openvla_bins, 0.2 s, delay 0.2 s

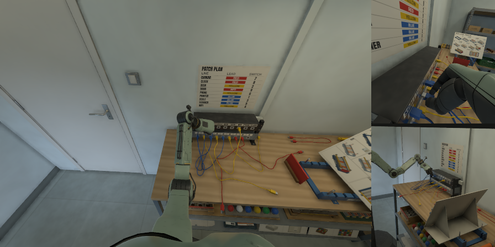R 138 42 881, 7 37 93, 100 2 -8, 2, tips 22 40 149, 22 69 150, 8 54 75, -14 52 67. Base. Head -43 41. Camera 782, 0 -75 -66

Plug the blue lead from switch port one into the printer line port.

128 124 132 123 130 132 0 128 128 128 128 128 128 128 128 128 128 128 128 128 128 128 128 128
